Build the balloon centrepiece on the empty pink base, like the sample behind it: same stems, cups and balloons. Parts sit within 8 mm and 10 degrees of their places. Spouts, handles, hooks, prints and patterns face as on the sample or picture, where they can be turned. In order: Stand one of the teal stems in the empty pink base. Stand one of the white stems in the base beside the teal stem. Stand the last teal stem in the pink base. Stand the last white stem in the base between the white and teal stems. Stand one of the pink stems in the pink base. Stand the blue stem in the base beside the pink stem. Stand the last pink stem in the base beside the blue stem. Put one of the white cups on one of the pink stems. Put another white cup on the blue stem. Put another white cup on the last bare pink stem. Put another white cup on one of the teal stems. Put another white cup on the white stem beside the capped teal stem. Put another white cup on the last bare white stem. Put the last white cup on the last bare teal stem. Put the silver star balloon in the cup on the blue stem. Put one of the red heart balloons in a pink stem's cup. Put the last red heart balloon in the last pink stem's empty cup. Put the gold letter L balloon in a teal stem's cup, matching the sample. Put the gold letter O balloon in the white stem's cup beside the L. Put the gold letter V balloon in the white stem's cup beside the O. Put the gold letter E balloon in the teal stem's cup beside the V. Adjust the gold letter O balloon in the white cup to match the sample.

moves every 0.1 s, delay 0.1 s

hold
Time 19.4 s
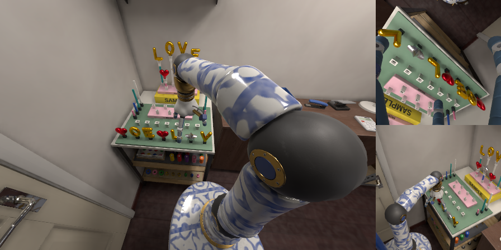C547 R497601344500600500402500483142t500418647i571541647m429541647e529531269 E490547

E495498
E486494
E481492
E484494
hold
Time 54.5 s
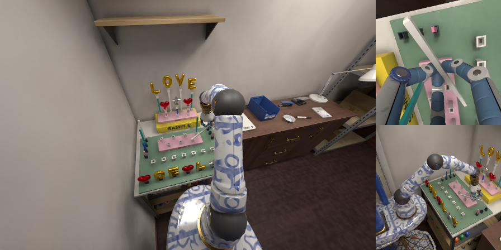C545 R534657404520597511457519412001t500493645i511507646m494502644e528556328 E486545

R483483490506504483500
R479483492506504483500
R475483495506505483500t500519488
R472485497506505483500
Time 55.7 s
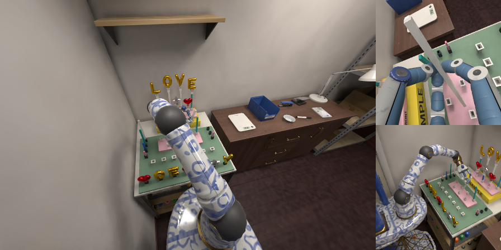C545 R502638402582552523475570433001t500493645i511507646m494502644e485567322 E486545

R480505517506504485500
R483508518505504486500
R488509515504503488500
R493510511503502491500
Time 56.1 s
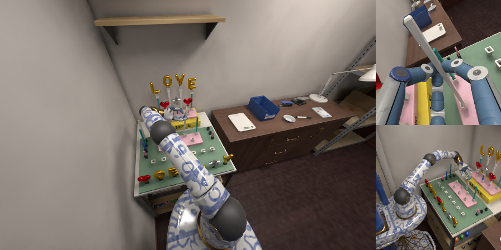C545 R493640409593531521487579440001t500493645i511507646m494502644e475589329 E486545

R497512506502501495500
R499512503t500517489i475484481m521490484
R500507501t500513492i480486486m516492489
R501502500500499500500t500513493
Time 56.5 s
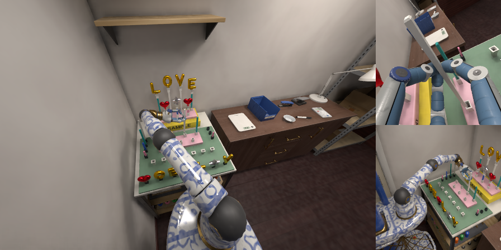C545 R492644411595524521491581442001t500493645i511507646m494502644e474604332 E486545

R501500500
hold
Rt500514492
R500502500499501499500
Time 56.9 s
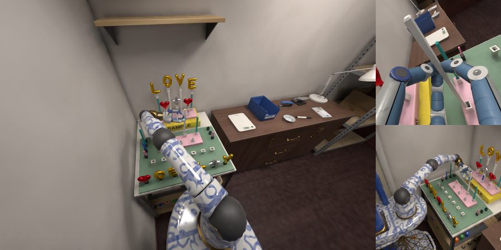C545 R492644412595524521492581442002t500492645i511507646m494501644e473604332 E486545

R500505500498501498500
R500506501498501498500
R501505501498501498500
R501505500
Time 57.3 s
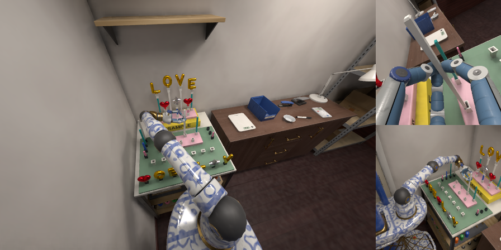C545 R492646412595523519493580440002t500492645i511507646m494501644e474608333 E486545

R500505500
R500506500
R500506500
R500505500
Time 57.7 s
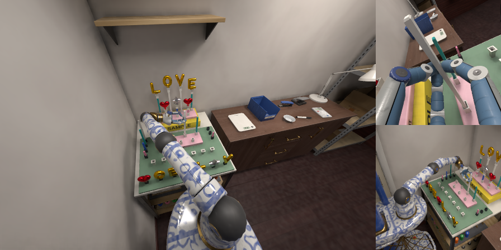C545 R492649412596522519494580440002t500492645i511507646m494501644e474612334 E486545

R500505500
R500506500i481487487
R500507500499500500500t500516489i478486484m519492486
R500508500t500518489i474486482m521491484
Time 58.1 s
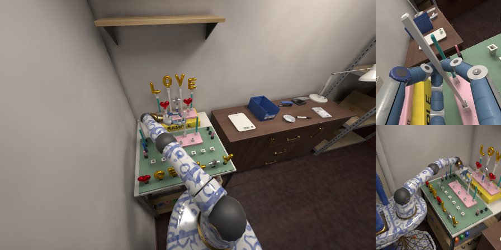C545 R492650412596522519494580440002t500492646i512505646m494500644e474614334 E486545

R500508500t500520487i472485479m523490482
R500509500
R500509500i472486479
R500508500
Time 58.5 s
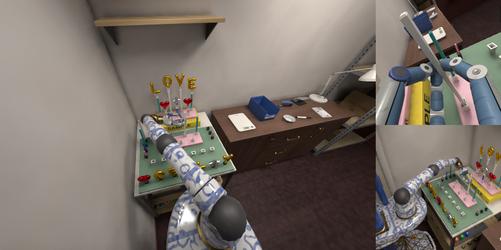C545 R492652412596522519494580440002t500491645i512504646m495500643e475616335 E486545

R500507500
R500506500
R501506501
R501507501
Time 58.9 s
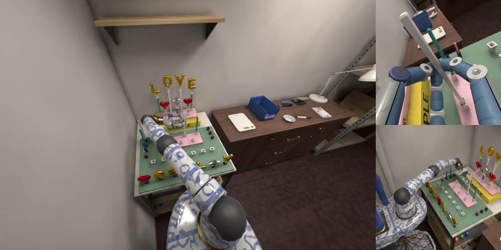C545 R492654412596522519494580440002t500491645i512504646m495500643e475618335 E486545

R500507500
R500507500
R500507500
R501507500
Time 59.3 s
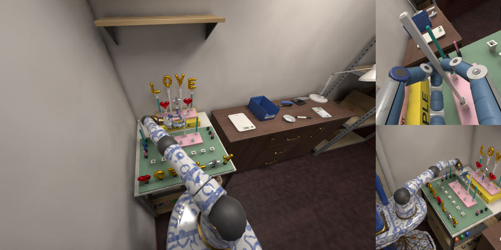C545 R492655412596522519494580440002t500491645i512504646m495500643e475620335 E486545

R500506500
R500505500
hold
hold
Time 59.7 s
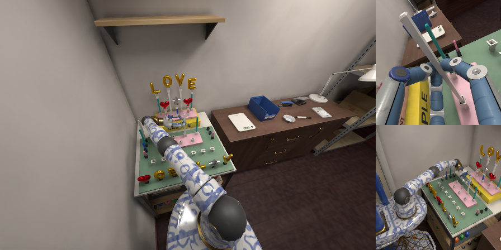C545 R492656412596522519494580440002t500491645i512504646m495500643e475621335 E486545

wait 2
R500505500
R500507500
R501507501
R501507501
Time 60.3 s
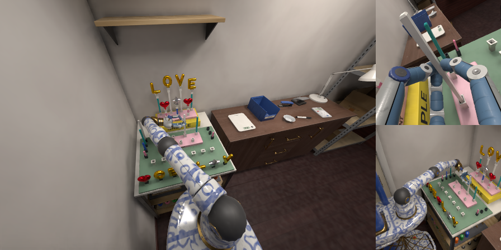C545 R492657412596522519494580440002t500491645i512504646m495500643e475621335 E486545

R500507500
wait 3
Rt500511494i484493491m512495492
R501503501t500501500i499500500m501500500
R501502501t500499500i500501500m499501500
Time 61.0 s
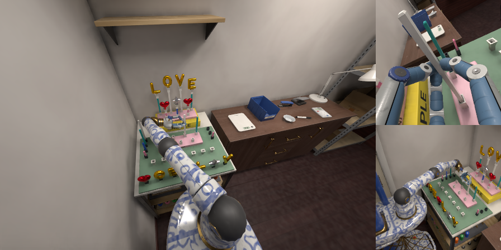C545 R492658412596521519494580440003t500490646i513503646m495499643e476623335 E486545

Rt500499500i500501500m499501500
R500499500t500499499i500501499m499501499
R500497500t500498499i501502499m499501499
Rt500492500i506506499m491507501
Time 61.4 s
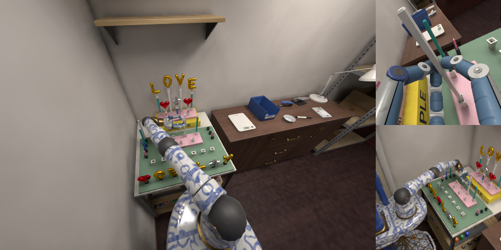C545 R492658412596522519494579439008t500488646i516504647m492500644e476622335 E486545

R500498500500500501500t500486501i512511500m485511503
R498499499500500503500t500487501i509509501m486511503
R496499498499500506500i504505501m491508502
R494498497498500510500
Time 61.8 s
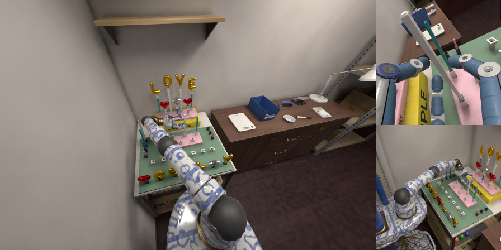C545 R492657412595523519493579439029t500477646i523511646m482508646e475620335 E486545

R491498496498500513500m498502500
R489498495500501515500
R487498494502503517500
R487498494506505516500
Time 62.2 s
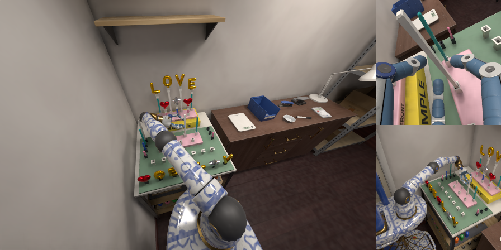C545 R488657410591538518481576438039t500472647i525514647m476513647e475608334 E486545

R487498494509507514500
R486498494510509514500
R486497495510509514500
R487497494510509513500
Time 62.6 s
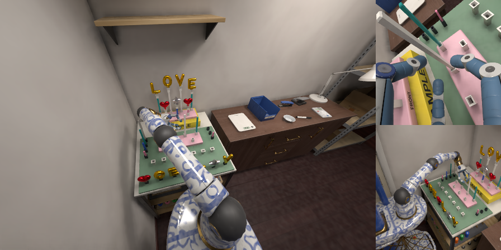C545 R482657408581556516459575448040t500472647i525514647m476514647e475599333 E486545

R487497494510509513500
R487496494510510513500
R486496494509512512500
R485496495508513511500
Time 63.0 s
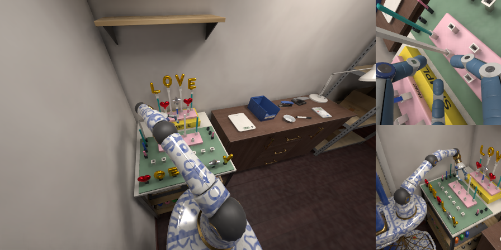C545 R475656405570570515436570470040t500472647i525514647m476514647e476591331 E486545

R485496495508513511500
R486495495508513511500
R486495494507514511500
R486495495507514511500
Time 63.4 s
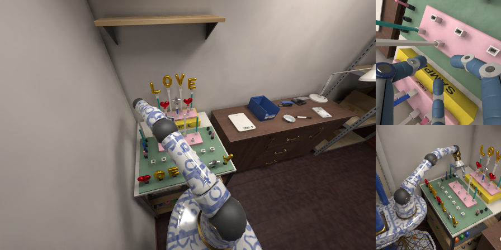C545 R468655402560579511421561492040t500472647i525514647m476514647e477588330 E486545

R486495495508513511500
R486494495508513511500
R485494495508514511500
R484494495506514511500
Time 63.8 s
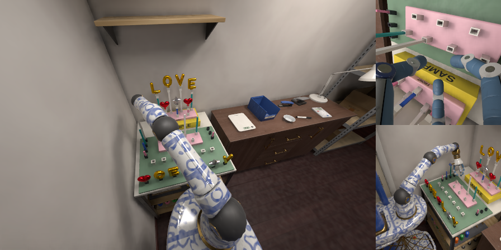C545 R462653400548587510413546516040t500472647i525514647m476514647e478584329 E486545

R483494494504515510500
R482493495504516510500
R482494495503516510500
R482493495502515510500
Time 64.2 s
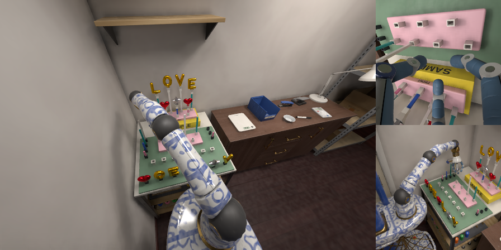C545 R454650398537593508414531540040t500472647i525514647m476514647e479581328 E486545

R482493496502516510500
R482493496503516510500
R482493495503516510500
R481493495503516510500
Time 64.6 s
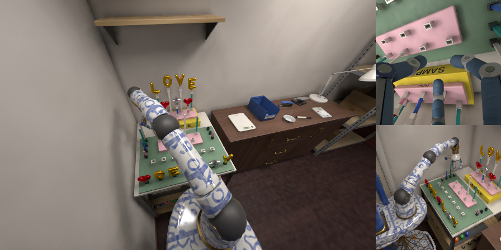C545 R445647396524597504422516561040t500472647i525514647m476514647e479581328 E486545

R481494495502516510500
R481494495502516510500
R480495495501516509500
R479496496500516509500
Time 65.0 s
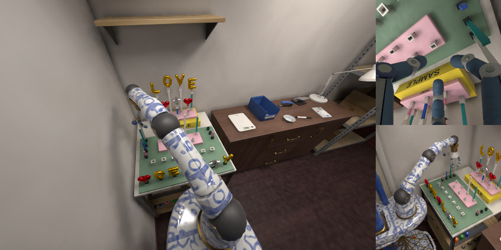C545 R436645393510599504438503578040t500472647i525514647m476514647e480578326 E486545

R478497496499517509500
R478496496498517509500
R478497496498516509500
R481500497499514508500
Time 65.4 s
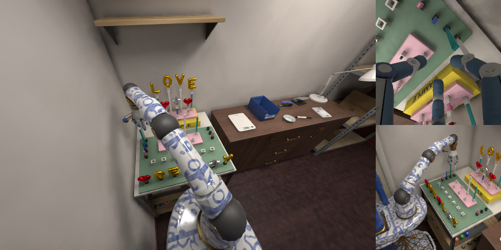C545 R426643391498600502460498592040t500472647i525514647m476514647e478580327 E486545

R486504498499511506500
R491508498499506504500
R496511499
R499508500
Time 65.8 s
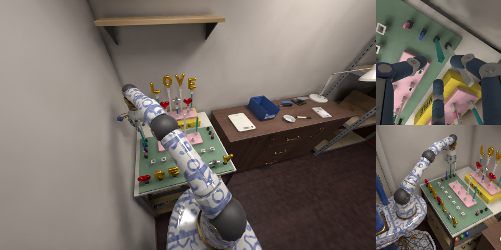C545 R420645390489599501476497597040t500472647i525514647m476514647e478580326 E486545

R500503500500500500500
R500500500
hold
hold
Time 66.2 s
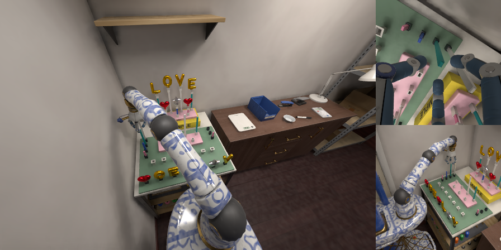C545 R419647390489599501476497597040t500472647i525514647m476514647e478581327 E486545

R500508501t500503500i497498500m502499500
R499517502500501500500t500503499i496498499m503498499
R499525501t500511496i486492494m514492494
R499529500t500503500i497499500m503499500
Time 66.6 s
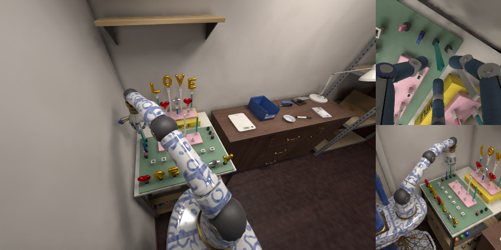C545 R419652391489599501477497597034t500475646i521512646m478512646e477582327 E486545

R500527500t500507498i491495497m508495497
R500522500t500497502i504502503m496503503
R500516500i504502502m496502502
R500512500
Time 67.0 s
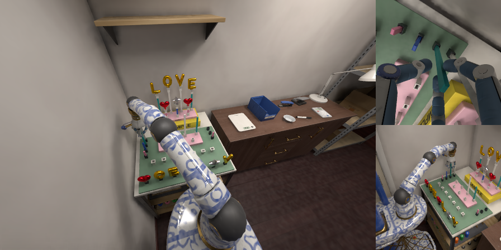C545 R419663391489599501477497597022t500480645i516509645m484510645e477585328 E486545

R500506500
hold
hold
R501500500
hold
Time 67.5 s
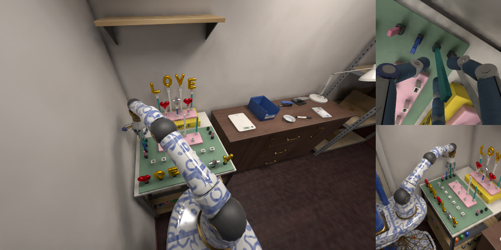C545 R419665391489599501477497597029t500477646i520511647m480511646e476586328 E486545

Ri493496501m507496501
Ri485491492m515492492
Ri485491492m515492492
Ri486492491m514492491
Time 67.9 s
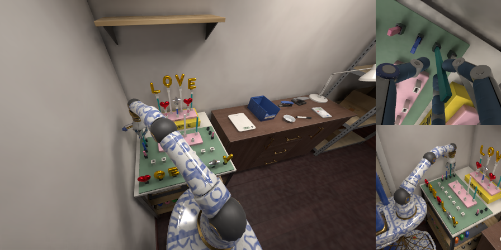C545 R419665391489599501477497597017t500477646i512506644m488506644e476586328 E486545

Ri485495491m515494491
Ri484496491m516496491
Ri484497491m515497491
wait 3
R500499501
R499499502
